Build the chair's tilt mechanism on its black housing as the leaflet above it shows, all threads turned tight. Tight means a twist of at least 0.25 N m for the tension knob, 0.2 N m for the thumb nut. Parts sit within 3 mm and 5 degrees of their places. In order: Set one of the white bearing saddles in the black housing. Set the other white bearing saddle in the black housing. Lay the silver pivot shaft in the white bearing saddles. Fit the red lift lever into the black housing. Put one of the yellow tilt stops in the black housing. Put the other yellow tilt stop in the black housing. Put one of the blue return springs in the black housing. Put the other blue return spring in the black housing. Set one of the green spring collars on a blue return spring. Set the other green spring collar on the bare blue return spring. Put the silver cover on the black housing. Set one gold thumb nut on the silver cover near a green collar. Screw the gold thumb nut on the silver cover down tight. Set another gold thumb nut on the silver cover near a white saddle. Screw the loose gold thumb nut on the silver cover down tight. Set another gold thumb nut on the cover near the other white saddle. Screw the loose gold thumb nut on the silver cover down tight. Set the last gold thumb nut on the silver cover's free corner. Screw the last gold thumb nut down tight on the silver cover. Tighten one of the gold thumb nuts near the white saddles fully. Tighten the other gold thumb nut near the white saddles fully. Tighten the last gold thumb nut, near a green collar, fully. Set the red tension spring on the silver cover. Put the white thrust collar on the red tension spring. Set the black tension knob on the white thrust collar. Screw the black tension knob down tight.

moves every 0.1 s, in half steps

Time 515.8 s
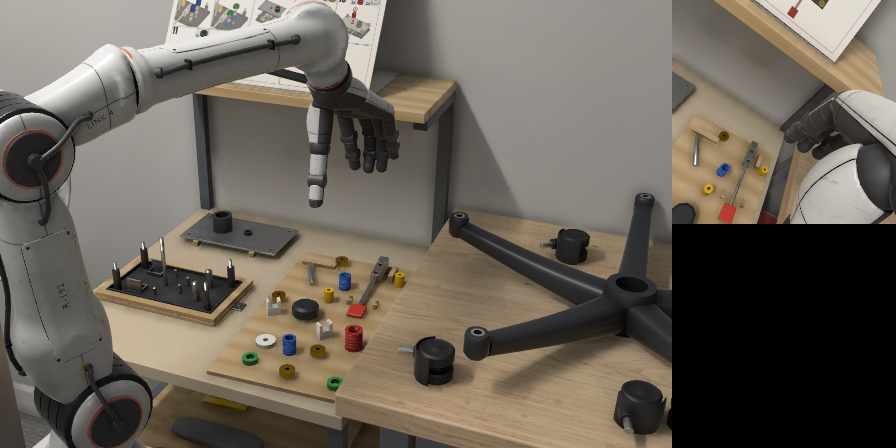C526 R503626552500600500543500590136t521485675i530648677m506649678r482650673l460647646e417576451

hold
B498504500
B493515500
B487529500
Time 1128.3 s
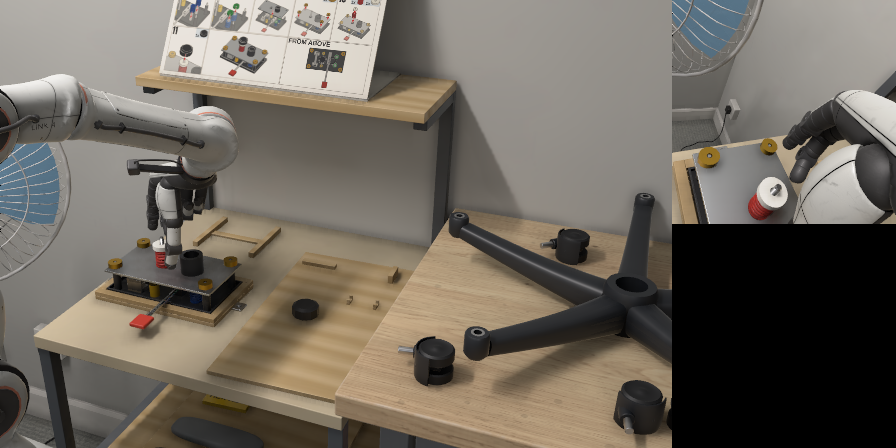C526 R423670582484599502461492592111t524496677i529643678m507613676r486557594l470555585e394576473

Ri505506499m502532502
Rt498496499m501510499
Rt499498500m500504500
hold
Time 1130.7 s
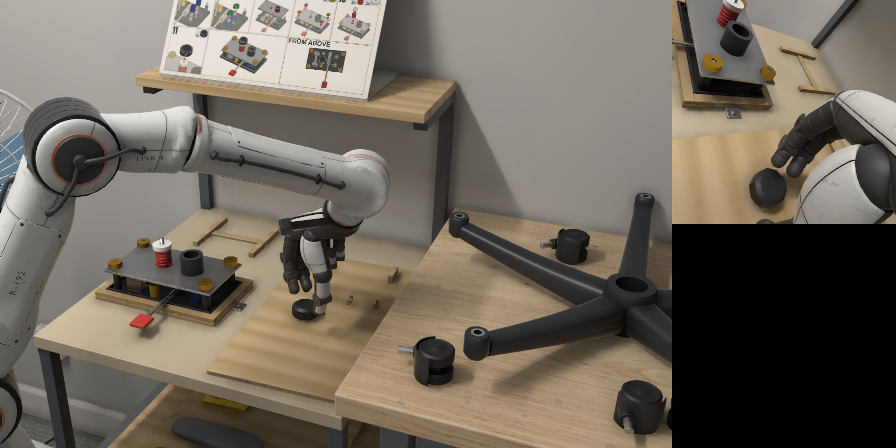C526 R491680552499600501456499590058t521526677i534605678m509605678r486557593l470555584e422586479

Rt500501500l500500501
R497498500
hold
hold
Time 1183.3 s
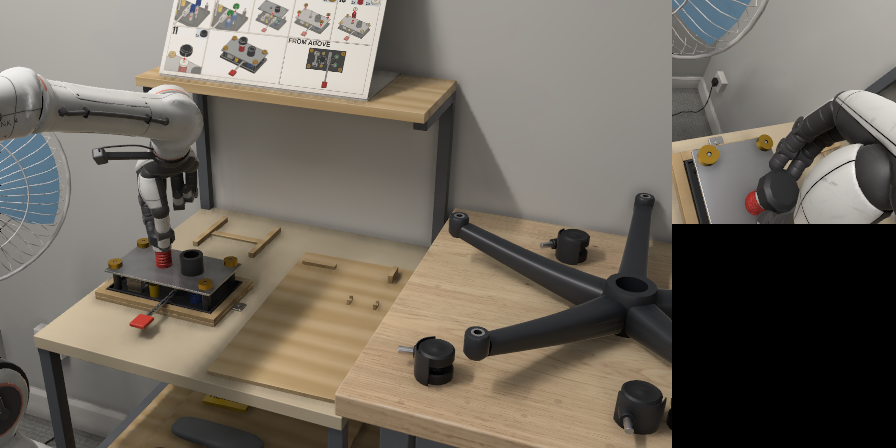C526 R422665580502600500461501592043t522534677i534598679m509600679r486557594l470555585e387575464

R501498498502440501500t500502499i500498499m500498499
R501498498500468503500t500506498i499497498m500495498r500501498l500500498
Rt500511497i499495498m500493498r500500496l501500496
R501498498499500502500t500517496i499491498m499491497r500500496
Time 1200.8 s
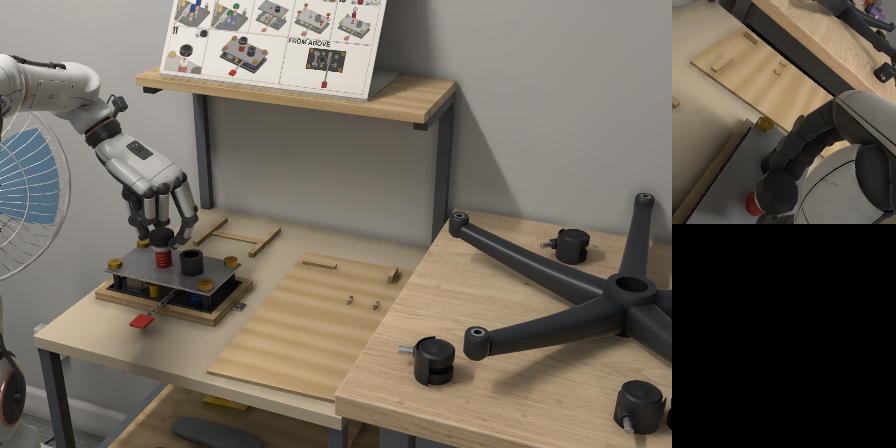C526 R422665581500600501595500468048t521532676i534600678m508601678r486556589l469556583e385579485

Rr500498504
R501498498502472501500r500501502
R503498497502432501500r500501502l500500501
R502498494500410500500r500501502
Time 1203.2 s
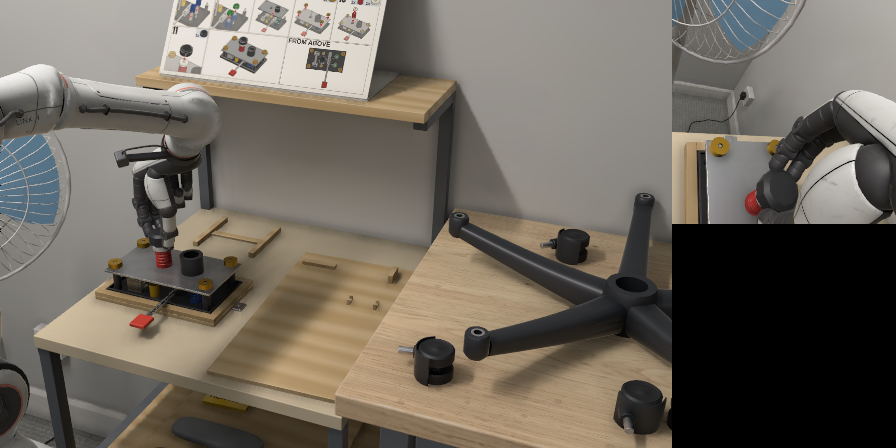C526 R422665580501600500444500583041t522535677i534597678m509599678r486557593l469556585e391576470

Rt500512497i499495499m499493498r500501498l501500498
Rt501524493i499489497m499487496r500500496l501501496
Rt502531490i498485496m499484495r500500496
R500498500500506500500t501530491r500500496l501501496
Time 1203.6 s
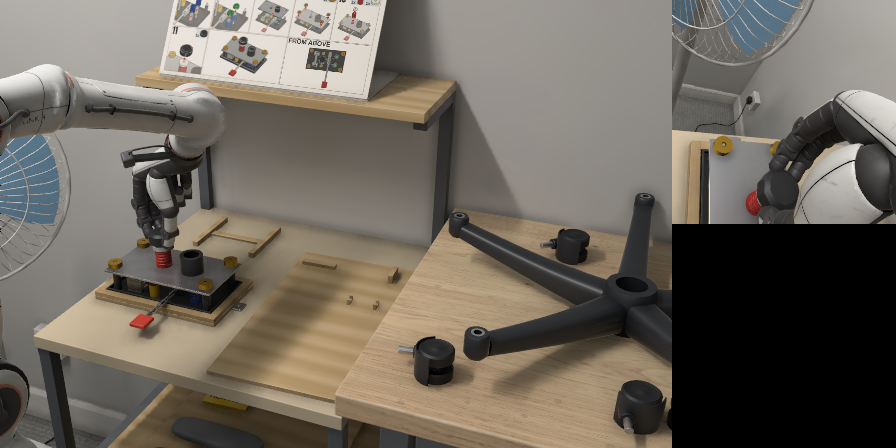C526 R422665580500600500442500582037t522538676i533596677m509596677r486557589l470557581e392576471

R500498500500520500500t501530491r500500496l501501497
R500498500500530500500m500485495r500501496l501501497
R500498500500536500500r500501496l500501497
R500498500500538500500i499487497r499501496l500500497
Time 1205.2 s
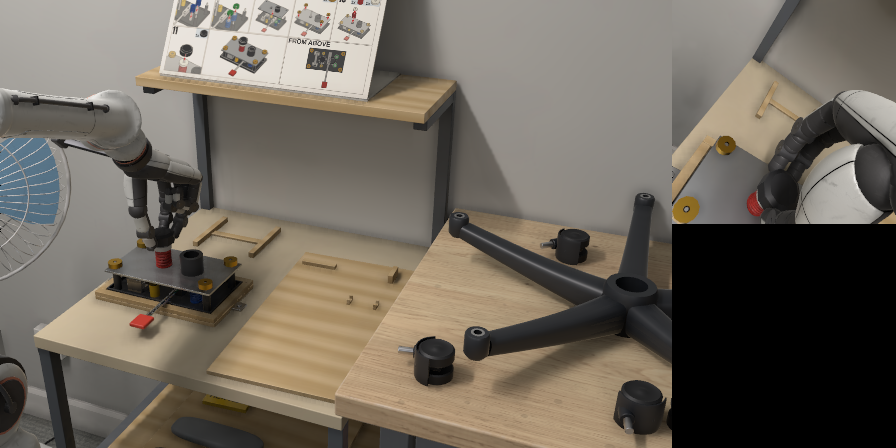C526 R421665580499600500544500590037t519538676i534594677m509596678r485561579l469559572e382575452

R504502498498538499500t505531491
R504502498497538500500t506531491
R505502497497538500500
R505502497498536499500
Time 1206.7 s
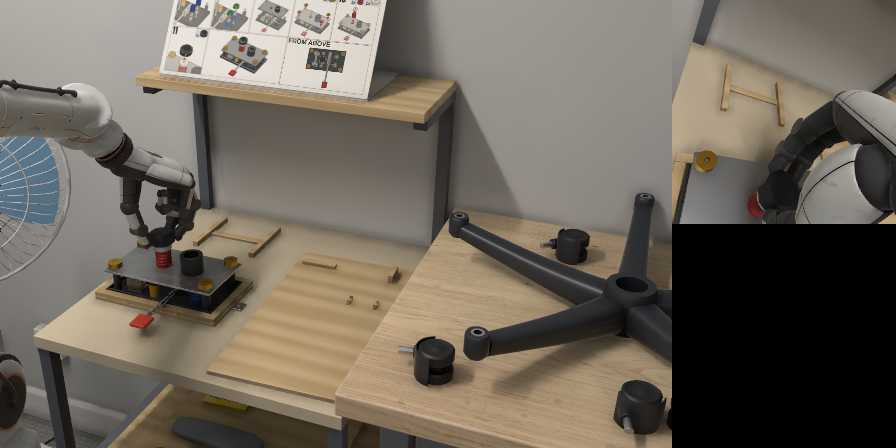C526 R421665581500600501572499569037t518537676i534594678m509596678r485561579l469559572e383575455

Rt500499500i500501500m500501500
Rt500499500i500501500
Rt500499500i500502500m500502500
Rt501499500i500503500m500502500
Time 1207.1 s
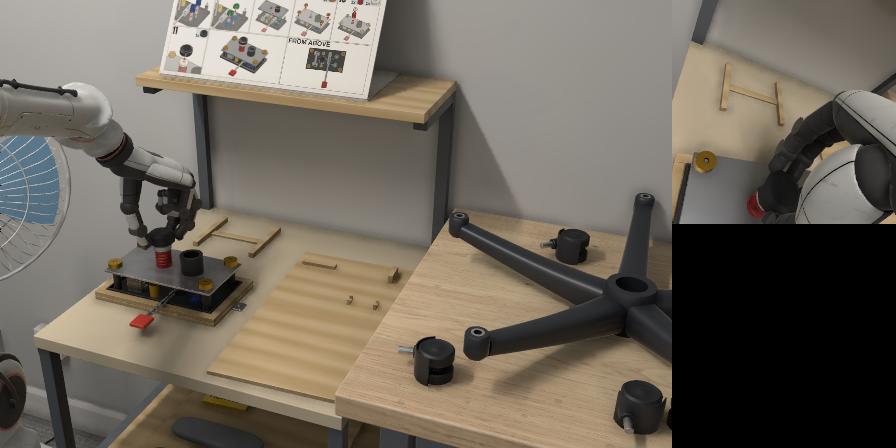C526 R421665581500600501573499568042t517534676i534596678m509599678r485561579l469559572e383575455

Rt501495500i500506500m500505500r500499502l500499502
Rt503491500i500509500m500508500
Rt503493500m500506500r500497508l501497507
Rt502497500i500504500r500498506l501499504
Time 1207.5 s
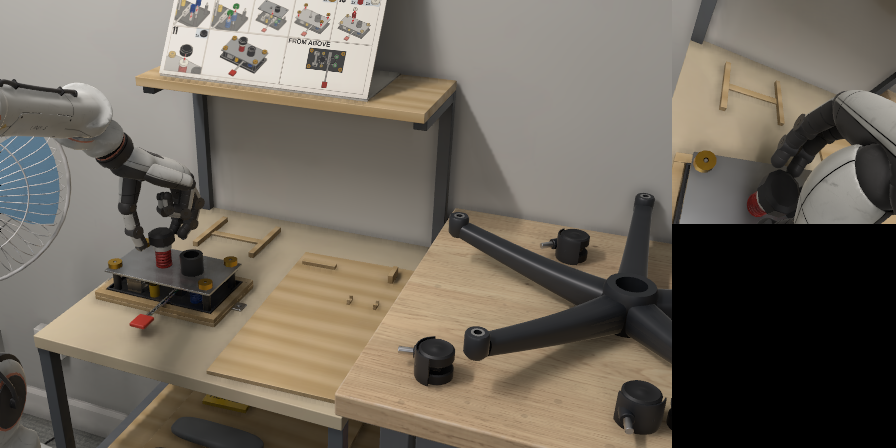C526 R421665581500600501573499568058t520526677i534605678m509606678r486558585l469557577e383575455

Rr501496506l501498507
Ri500501500r500498505l501499506
hold
Rr500500503
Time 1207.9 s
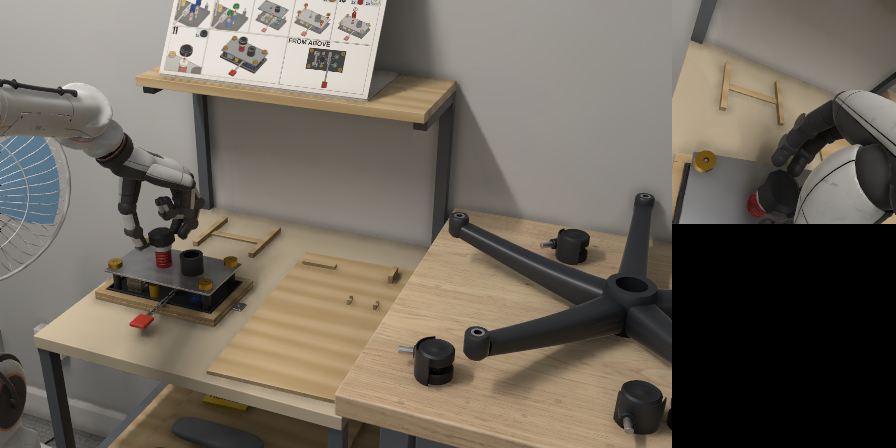C526 R421665581500600501573499568059t521526677i534606678m509606678r486556592l470556584e383575455

Rr500501502l501500501
Rr500501502
hold
R501496498
R501486498
R500476500
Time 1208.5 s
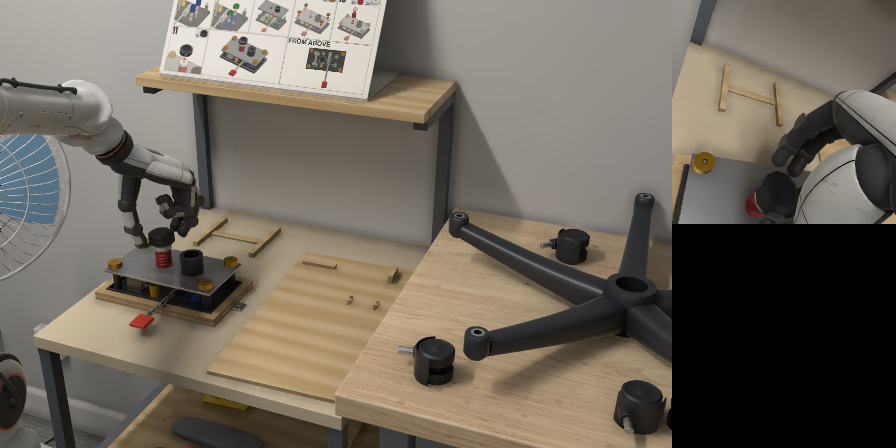C526 R421663581500600501573499568059t521526677i534606678m509606678r486557593l470556584e383575455

R498470499
R500470497t501497500i500503500m500503500
R504468495t501494500i500506500m500506500
R508468491500494500500
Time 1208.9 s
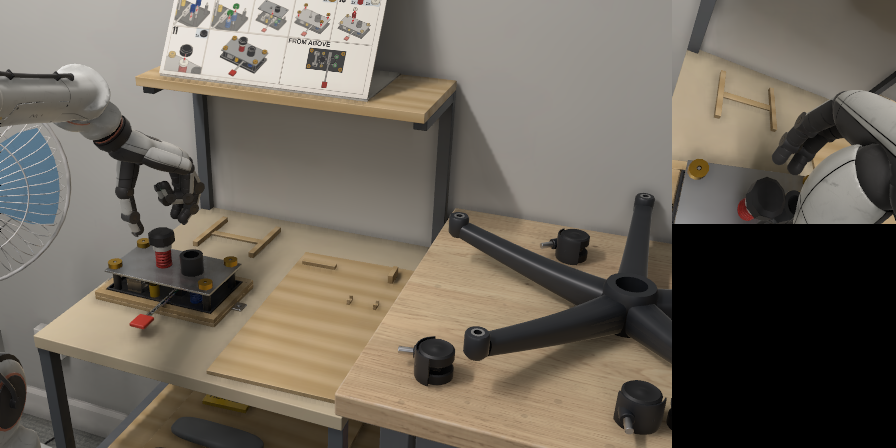C526 R422657580500600501573499569067t522522677i534610678m509611678r486557593l470556584e383575453

R518470479499480502500t500497500
R530474463499466502500
R534480458500460500500
R531484461502460501500
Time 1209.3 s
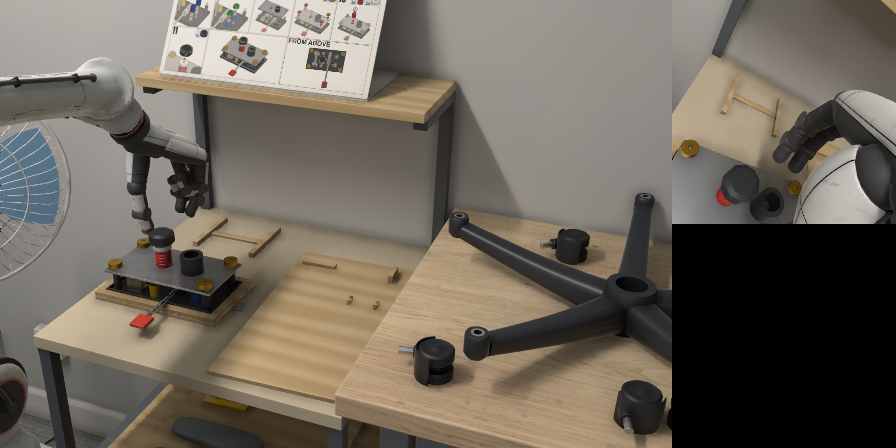C526 R428652573500600500553500585070t522521677i534612678m509612678r486557593l470556584e379576446

R527488466500460500500
R527488466500460500500
R529490464500462500500
R530490463500462500500
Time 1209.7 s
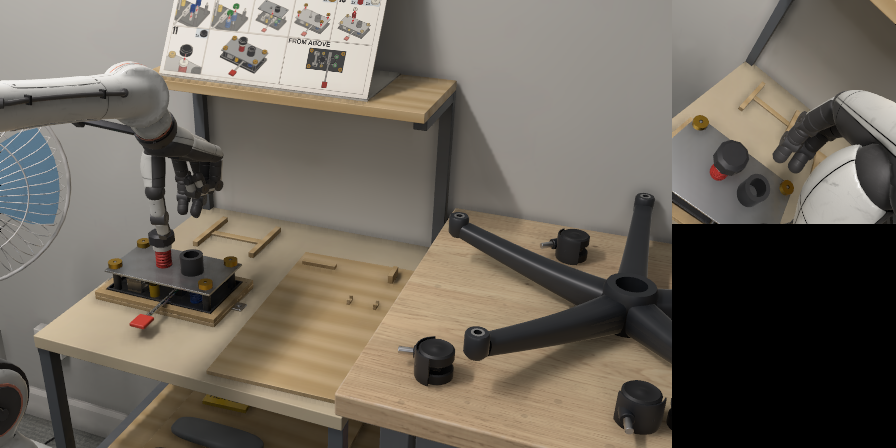C526 R434650565500600500526500596070t522521677i534612678m509612678r486557593l470556584e375577445

R528490468500468500500
R524492473500478500500
R513496482497488500500
R504498493
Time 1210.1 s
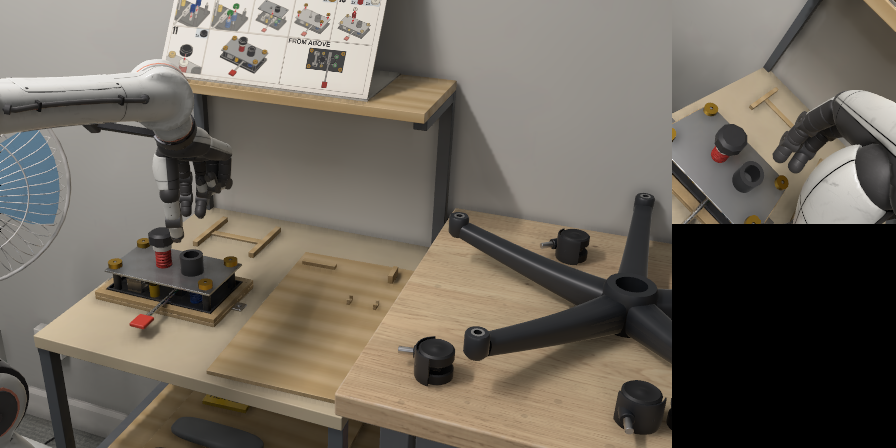C526 R438648561500600500512500599070t522521677i534612678m509612678r486557593l470556584e374576447

hold
hold
hold
hold
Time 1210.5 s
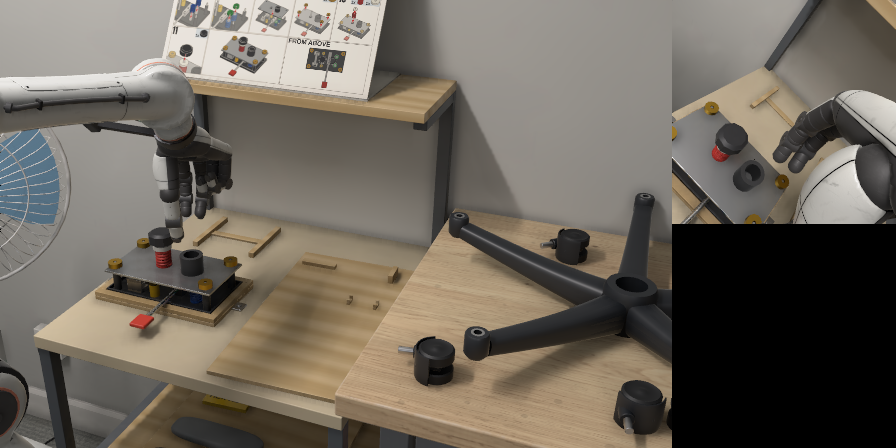C526 R438648561500600499512501599070t522521677i534612678m509612678r486557593l470556584e374576448

hold
hold
hold
hold
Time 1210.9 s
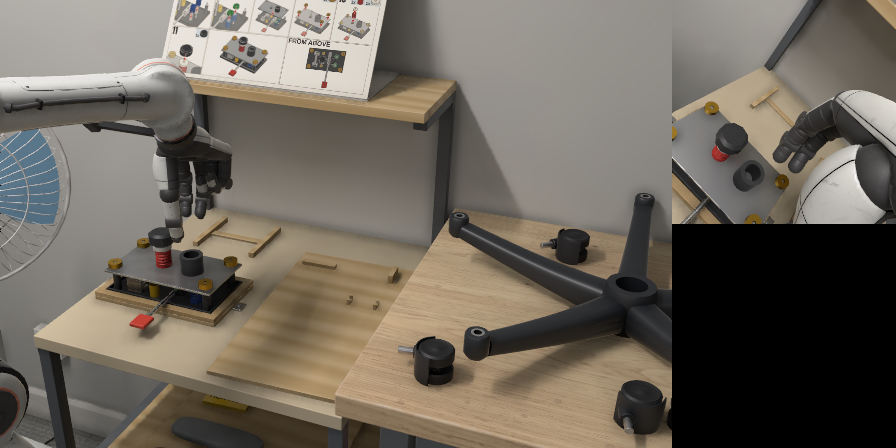C526 R438648561500600499512501599070t522521677i534612678m509612678r486557593l470556584e374576447

done
